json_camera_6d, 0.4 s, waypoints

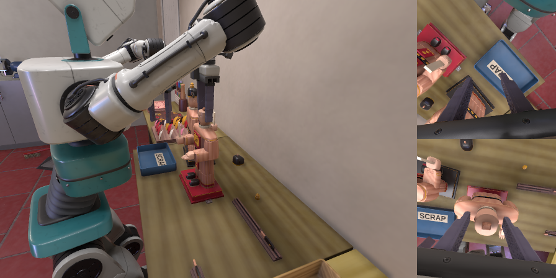R -13 -82 745, -1 91 41, 34 39 -86, 66. L -189 -80 860, -1 91 41, -96 -12 24, 57. Base. Camera 518, 1 -91 -41
{"right": {"position": [-0.013, -0.082, 0.745], "rotation": [0.939, -0.128, 0.319, 0.343, 0.389, -0.855], "gripper": 0.066}, "left": {"position": [-0.189, -0.080, 0.860], "rotation": [-0.267, 0.392, -0.880, -0.964, -0.120, 0.239], "gripper": 0.057}, "base": [0.000, 0.000, 0.000]}

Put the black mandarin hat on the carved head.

{"right": {"position": [-0.012, -0.094, 0.739], "rotation": [0.939, -0.128, 0.320, 0.344, 0.389, -0.855], "gripper": 0.066}, "left": {"position": [-0.189, -0.080, 0.859], "rotation": [-0.267, 0.392, -0.880, -0.964, -0.120, 0.239], "gripper": 0.057}, "base": [0.000, 0.000, 0.000]}
